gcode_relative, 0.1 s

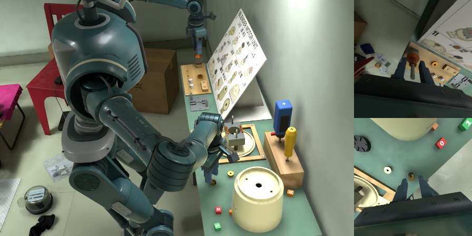R 329 -243 844, 0 0 -100, -61 -79 0, 30. L 376 458 894, 0 1 -100, 24 -97 -1, 33. Base. Camera 217 -1039 1734, 2 78 -63, 99 -8 -7

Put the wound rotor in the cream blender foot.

T2 G91 G1 X-0.1 Y0.0 Z-0.8
